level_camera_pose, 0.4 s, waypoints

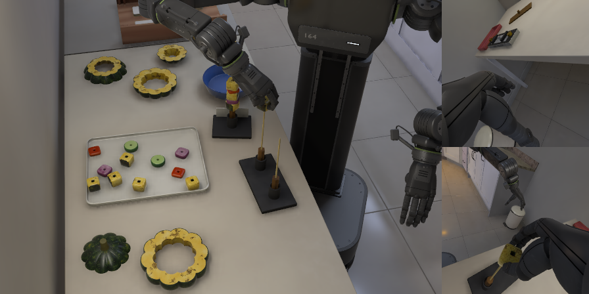R 105 806 991, 19 96 22, 75 0 -66, 25, tips 12 20 104, 19 57 105, 6 58 105, -9 36 47, -18 35 43. L 438 964 799, 0 100 0, 31 0 95, 81, tips 13 10 103, 18 -89 104, 3 -90 105, -11 -90 102, -24 -88 86. Base. Camera 1850, 0 70 72, 100 0 0
R526701498519596522575500434025t500500500i500500500m500500500r500500500l500500500 L610741450500600500531500595081t500500500i500500500m500500500r500500500l500500500 B500500500

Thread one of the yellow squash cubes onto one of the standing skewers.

R527705498519596522575500434010t504531487i498482494m499485494l501500501 L609741450500600500531500595081
